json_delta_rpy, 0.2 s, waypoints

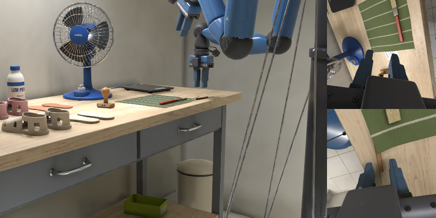R 450 -174 913, 0 0 -100, 99 -10 0, 28. L 415 38 1137, 46 -25 -85, -74 42 -53, 30. Base. Camera -456 1414 1124, 56 -81 -17, -82 -57 1

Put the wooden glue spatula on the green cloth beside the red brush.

{"right": {"position": {"x": -9.3, "y": -31.1, "z": -2.4}, "rotation": {"roll": -0.1, "pitch": 0.0, "yaw": -1.0}}, "left": {"position": {"x": 0.1, "y": 0.3, "z": -0.5}}, "base": {"forward": 0.0, "left": 0.1, "turn_left": 0.0}}
